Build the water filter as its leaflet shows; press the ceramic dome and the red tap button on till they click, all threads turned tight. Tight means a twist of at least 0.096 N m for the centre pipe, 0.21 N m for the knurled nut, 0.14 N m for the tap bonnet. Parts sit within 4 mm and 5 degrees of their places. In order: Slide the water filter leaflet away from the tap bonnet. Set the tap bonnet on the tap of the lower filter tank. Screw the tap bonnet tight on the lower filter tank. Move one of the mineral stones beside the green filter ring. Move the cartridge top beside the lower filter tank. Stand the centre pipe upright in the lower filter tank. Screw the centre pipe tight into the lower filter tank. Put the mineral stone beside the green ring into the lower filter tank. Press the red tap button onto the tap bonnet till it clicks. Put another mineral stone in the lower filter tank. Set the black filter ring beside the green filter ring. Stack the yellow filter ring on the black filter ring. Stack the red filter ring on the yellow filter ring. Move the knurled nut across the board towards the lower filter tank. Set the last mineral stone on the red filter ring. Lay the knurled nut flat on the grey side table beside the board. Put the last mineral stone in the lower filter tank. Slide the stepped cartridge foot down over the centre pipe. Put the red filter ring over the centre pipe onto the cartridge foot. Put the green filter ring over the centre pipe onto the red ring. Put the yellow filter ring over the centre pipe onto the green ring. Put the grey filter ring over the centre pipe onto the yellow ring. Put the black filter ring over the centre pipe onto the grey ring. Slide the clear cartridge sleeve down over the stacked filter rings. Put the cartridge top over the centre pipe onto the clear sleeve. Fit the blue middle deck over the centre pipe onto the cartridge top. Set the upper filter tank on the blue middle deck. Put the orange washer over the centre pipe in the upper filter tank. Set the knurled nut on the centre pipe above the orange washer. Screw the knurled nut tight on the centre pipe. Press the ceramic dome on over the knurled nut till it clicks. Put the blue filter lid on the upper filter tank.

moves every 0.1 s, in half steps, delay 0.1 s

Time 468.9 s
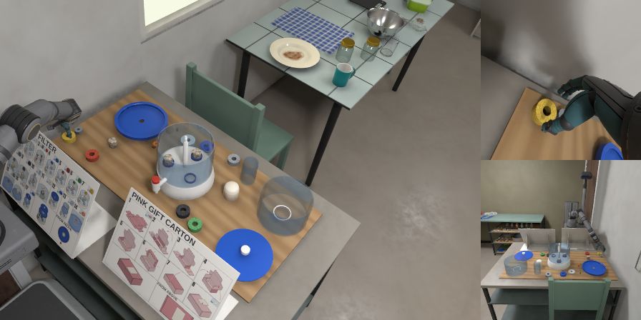C549 R360819545500600500448500585061t512502605i520576606m505576605e368728460

hold
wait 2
R502510500
R502520498
R502532498
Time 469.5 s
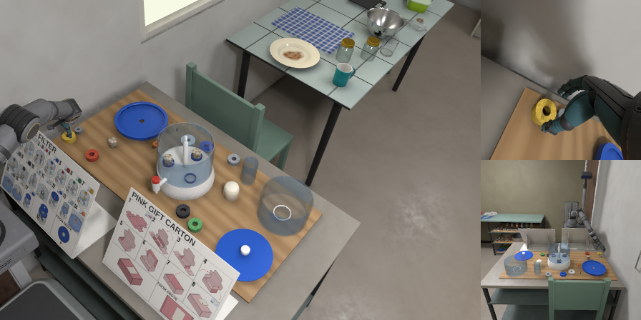C549 R360819545500600500448500585061t512502605i520576606m505576605e367728460

R502536498
R502540500
R502540500
R502530500
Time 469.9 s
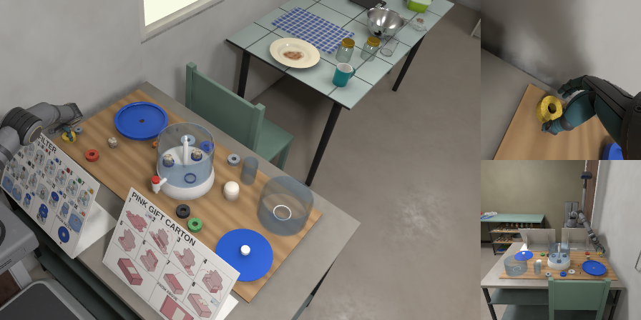C549 R361824545500600500448500585061t512502605i520576606m505576605e368732461

hold
hold
hold
hold
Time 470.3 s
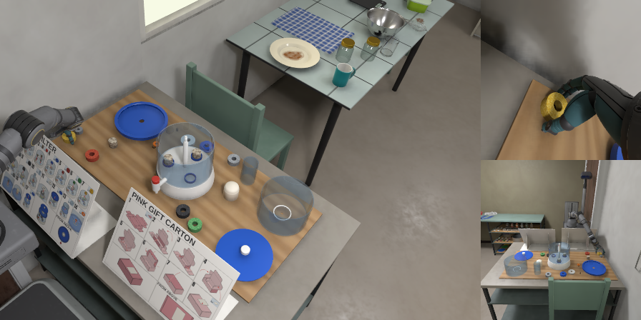C549 R361828545500600500448500585061t512502605i520576606m505576605e369735462

Rt501502500i500498500m500497500
Rt501504500i500496500m500495500
Rt500504500
Rt500504500i500496500m500495500
Rt500504500i500496500m500495500
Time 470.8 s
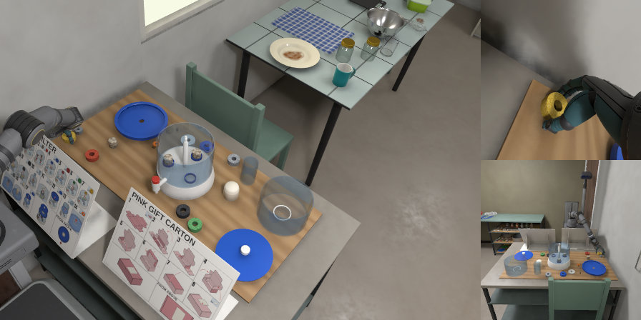C549 R361828545500600500448500585054t513505605i520573606m505572605e369735462

Rt500504500i500496500m500495500
Rt500504500i500495500m500495500
Rt500504500i500495500m500495500
Rt500499500i500495500m501500500
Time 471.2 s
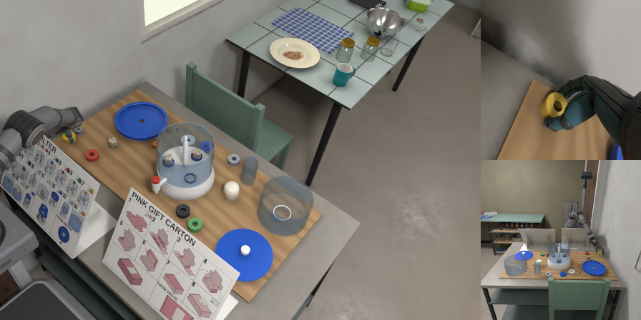C549 R361828545500600500448500585046t513509605i520568606m505567605e369735462

Rt500503500i500499500m500499500
Rt500508499i499499499m500497499
Rt501513499i499497499m500494498
Ri499495499
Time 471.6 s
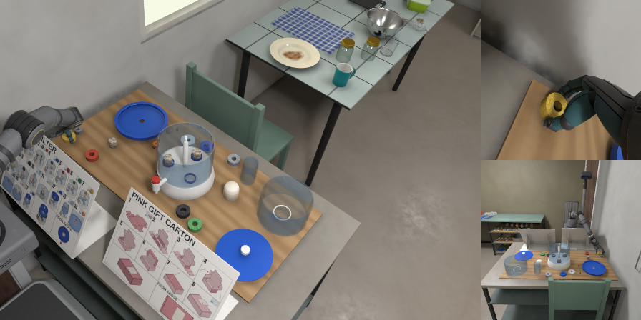C549 R361828545500600500448500585045t513509604i520567605m505566605e369735462

Rt500512499i500494500m500493499
hold
hold
R500478498
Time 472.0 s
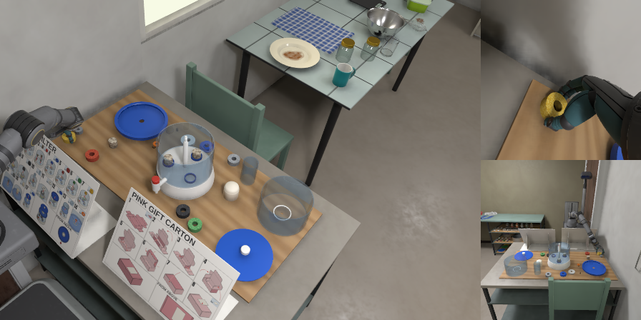C549 R361828545500600500448500585044t513510604i520566605m505566605e369735462

R504458496502502500500
R524438483502514500500
R549430468500526500500
R578430448500540500500
